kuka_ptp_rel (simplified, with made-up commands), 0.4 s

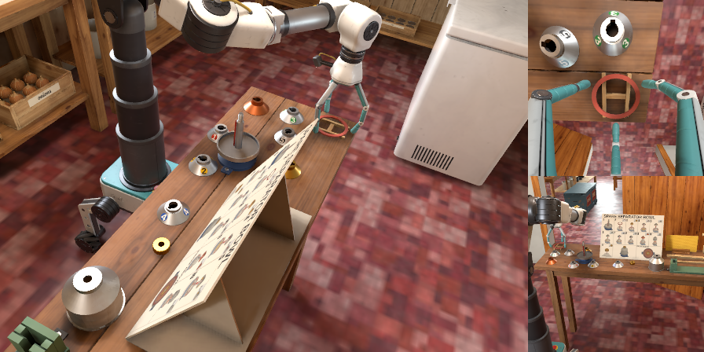R joints 66 7 -79 67 65 -88 -1, 647 33 24, 0 0 -100, 51 86 0, 112, tips 0 -63 200, 54 31 200, -54 31 200. Torso joints 467. Base. Camera 750 -942 715, -20 69 -70, 92 38 11

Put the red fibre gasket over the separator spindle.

PTP_REL {A1 -0.16, A2 -0.14, A3 -0.04, A4 -0.31, A5 -0.13, A6 0.21, A7 -0.13}
GRIP(109.3)
SET_thumb({thumb_x 0.0, thumb_y -0.6, thumb_z -0.3})
SET_index({index_x 1.9, index_y 1.8, index_z -0.2})
SET_middle({middle_x -2.3, middle_y 1.6, middle_z -0.2})
